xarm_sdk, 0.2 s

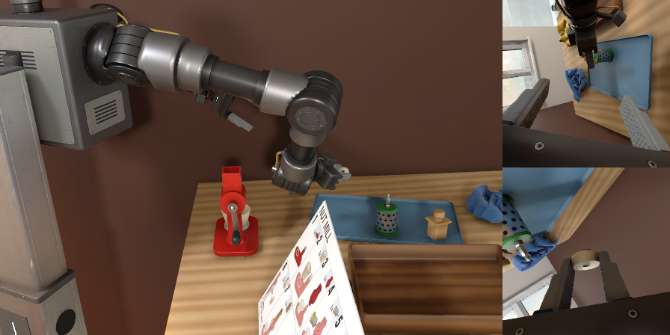R 494 -576 180, 87 -33 -37, 46 82 35, 30. L 456 -329 331, 3 -88 -48, 20 48 -85, 84. Base. Camera -780 -957 769, 82 42 -40, 44 -90 -4
right.set_servo_cartesian([493.7, -575.9, 179.9, 136.9, 59.4, 111.6])
right.set_gripper_position(231)
left.set_servo_cartesian([455.6, -329.0, 330.9, -119.5, 11.0, 175.5])
left.set_gripper_position(651)
base.move(0.0, 0.0, 0.0)

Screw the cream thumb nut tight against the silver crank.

right.set_servo_cartesian([443.0, -546.1, 166.8, 125.3, 57.8, 102.7])
right.set_gripper_position(0)
left.set_servo_cartesian([434.3, -324.6, 275.5, -112.9, 10.8, 175.8])
